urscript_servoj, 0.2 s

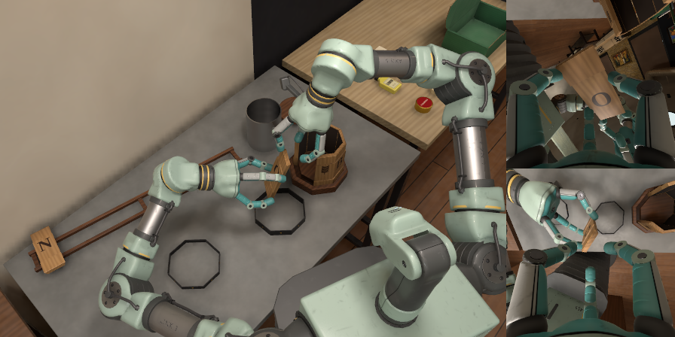R joints 121 26 -84 100 -94 105 -30, 436 -29 343, 9 27 -96, -24 -93 -29, 47, tips 0 -32 147, 27 16 147, -27 15 147. L joints 64 38 -52 100 -74 78 15, 451 21 225, -25 -92 -31, 97 -26 -1, 79, tips 0 37 147, 43 -29 147, -44 -29 147. Torso joints 310. Base. Camera -133 302 1131, 56 -22 -80, -41 -91 -3
servoj([2.1138, 0.4586, -1.4695, 1.7441, -1.6333, 1.8261, -0.5222]) # right
rq_move(171) # right
set_thumb([0.000, -0.032, 0.147]) # right
set_index([0.027, 0.016, 0.147]) # right
set_middle([-0.027, 0.015, 0.147]) # right
servoj([1.1217, 0.6626, -0.9078, 1.7503, -1.2873, 1.3698, 0.2594]) # left
rq_move(114) # left
set_thumb([0.000, 0.037, 0.147]) # left
set_index([0.043, -0.029, 0.147]) # left
set_middle([-0.044, -0.029, 0.147]) # left
set_torso([0.310])
set_base([0.000, 0.000, 0.0000])

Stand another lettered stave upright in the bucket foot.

servoj([2.1157, 0.4591, -1.4669, 1.7492, -1.6330, 1.8254, -0.5161]) # right
servoj([1.1208, 0.6650, -0.9059, 1.7567, -1.2867, 1.3674, 0.2625]) # left
rq_move(141) # left
set_thumb([0.000, 0.027, 0.145]) # left
set_index([0.043, -0.023, 0.147]) # left
set_middle([-0.043, -0.023, 0.147]) # left
set_base([0.004, -0.005, 0.0292])
